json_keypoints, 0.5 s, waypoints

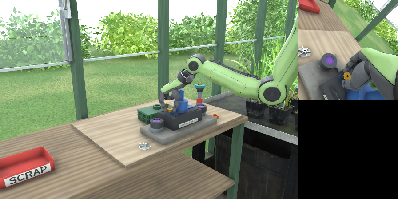R 562 -183 124, 0 -7 -100, 100 2 0, 19, tips 15 29 125, 24 63 126, 6 64 126, -10 41 66. Base. Camera 219 758 486, 40 -86 -31, -91 -42 -2
{"arm": {"points": [561.3, -174.8, 243.8, 541.8, -183.4, 124.1, 581.2, -182.8, 124.1], "thumb": [14.9, 28.9, 124.8], "index": [24.0, 63.0, 125.8], "middle": [6.3, 63.5, 125.6], "ring": [-9.8, 40.5, 65.7]}, "base": [0.0, 0.0, 0.000]}

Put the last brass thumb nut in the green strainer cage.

{"arm": {"points": [561.0, -175.0, 243.4, 549.9, -183.5, 123.7, 572.4, -183.1, 123.7], "thumb": [16.2, 42.2, 120.7], "index": [22.7, 55.8, 123.5], "middle": [6.4, 55.0, 122.5], "ring": [-9.8, 40.6, 60.8]}}
